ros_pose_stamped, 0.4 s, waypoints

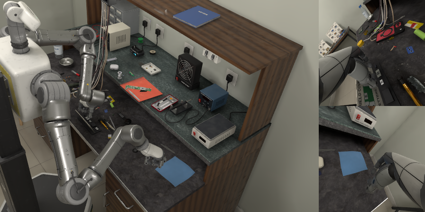R 388 -520 134, 0 0 -100, 69 -72 0, 8, tips 17 33 122, 19 68 124, 7 47 80, -11 44 71. L 370 65 43, -12 4 -99, -4 -100 -4, 11, tips 17 -32 122, 18 -70 124, 7 -47 80, -11 -43 71. Base. Camera -344 -1241 1341, 55 55 -63, 75 -65 9
right_pose: {position: {x: 0.3883, y: -0.5198, z: 0.1337}, orientation: {x: -0.927, y: -0.374, z: -0.001, w: 0.000}}
right_gripper: {position: 0.0080}
right_thumb: {thumb_x: 0.0168, thumb_y: 0.0333, thumb_z: 0.1224}
right_index: {index_x: 0.0186, index_y: 0.0680, index_z: 0.1239}
right_middle: {middle_x: 0.0072, middle_y: 0.0470, middle_z: 0.0801}
right_ring: {ring_x: -0.0107, ring_y: 0.0438, ring_z: 0.0714}
left_pose: {position: {x: 0.3705, y: 0.0650, z: 0.0430}, orientation: {x: -0.998, y: 0.020, z: 0.059, w: 0.020}}
left_gripper: {position: 0.0106}
left_thumb: {thumb_x: 0.0166, thumb_y: -0.0318, thumb_z: 0.1225}
left_index: {index_x: 0.0178, index_y: -0.0702, index_z: 0.1236}
left_middle: {middle_x: 0.0070, middle_y: -0.0470, middle_z: 0.0799}
left_ring: {ring_x: -0.0107, ring_y: -0.0435, ring_z: 0.0710}
base: {forward: 0.0000, left: 0.0000, turn_left: 0.000}

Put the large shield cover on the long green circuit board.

right_pose: {position: {x: 0.3884, y: -0.5199, z: 0.1336}, orientation: {x: -0.927, y: -0.374, z: -0.001, w: 0.000}}
right_gripper: {position: 0.0082}
right_thumb: {thumb_x: 0.0165, thumb_y: 0.0327, thumb_z: 0.1224}
right_index: {index_x: 0.0186, index_y: 0.0678, index_z: 0.1239}
right_middle: {middle_x: 0.0071, middle_y: 0.0470, middle_z: 0.0803}
right_ring: {ring_x: -0.0107, ring_y: 0.0438, ring_z: 0.0715}
left_pose: {position: {x: 0.3707, y: 0.0656, z: 0.0133}, orientation: {x: -0.998, y: 0.020, z: 0.060, w: 0.020}}
left_gripper: {position: 0.0107}
left_thumb: {thumb_x: 0.0169, thumb_y: -0.0317, thumb_z: 0.1225}
left_index: {index_x: 0.0175, index_y: -0.0701, index_z: 0.1238}
left_middle: {middle_x: 0.0062, middle_y: -0.0468, middle_z: 0.0795}
left_ring: {ring_x: -0.0108, ring_y: -0.0435, ring_z: 0.0711}
